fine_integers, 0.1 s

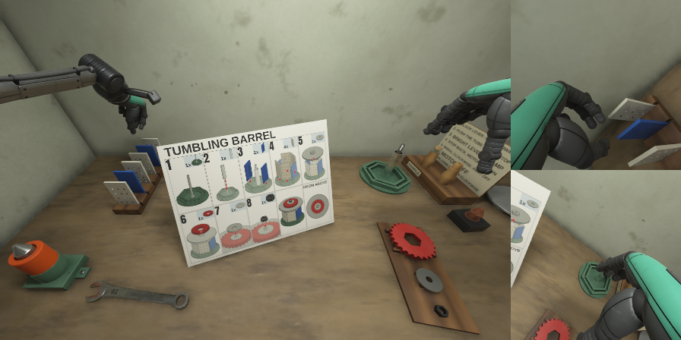R 410 -356 306, 0 0 -100, 100 0 0, 96, tips 15 -12 123, 21 106 124, 4 106 125, -13 107 122, -28 104 102. L 686 387 192, 0 35 -94, -100 1 0, 19, tips 15 -29 124, 23 -63 125, 6 -63 125, -10 -40 66, -21 -39 59. Base. Head 0 36. Camera 125 0 495, 76 0 -66, 0 -100 0
40990,-35610,30609,-22223,-22198,4,9600,1497,-1214,12303,2106,10572,12421,396,10636,12531,-1253,10675,12161,-2814,10439,10221,68632,38740,19177,-20236,20353,3606,1913,1513,-2913,12358,2344,-6305,12488,623,-6348,12472,-984,-4027,6553,-2144,-3892,5911,0,0,0,-15,6285

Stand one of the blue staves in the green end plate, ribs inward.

40970,-35589,30627,-22223,-22198,4,9600,1492,-1200,12307,2112,10562,12425,393,10631,12533,-1256,10666,12164,-2816,10434,10224,69066,38839,15838,-20207,20318,3536,1976,1514,-2813,12458,2344,-6505,12588,623,-6448,12572,-983,-4027,6653,-2144,-3892,6011,3,-5,0,-15,6280
